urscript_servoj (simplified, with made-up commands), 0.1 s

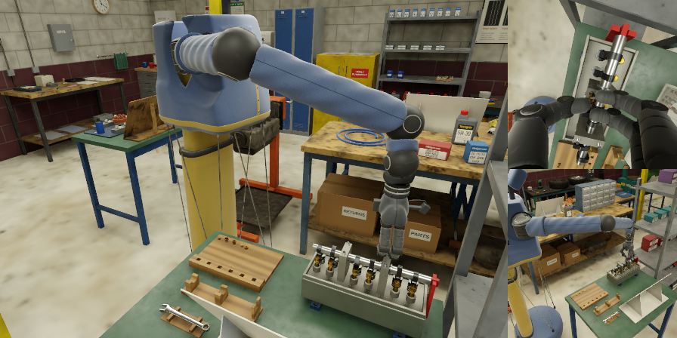R joints 97 32 -120 73 -66 13 -162, 927 -314 188, 0 0 -100, 41 -91 0, 2, tips 0 -15 159, 15 13 161, -15 7 158. Torso joints 889. Camera 1124 -1098 763, -59 70 -41, 77 64 -2
servoj([1.6968, 0.5502, -2.0942, 1.2659, -1.1554, 0.2311, -2.8219])
rq_move(251)
set_thumb([0.000, -0.015, 0.159])
set_index([0.015, 0.013, 0.161])
set_middle([-0.015, 0.007, 0.158])
set_torso([0.889])

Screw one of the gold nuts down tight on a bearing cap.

servoj([1.6931, 0.5520, -2.0937, 1.2689, -1.1493, 0.2234, -2.8177])
rq_move(255)
set_thumb([0.000, -0.010, 0.156])
set_index([0.015, 0.007, 0.158])
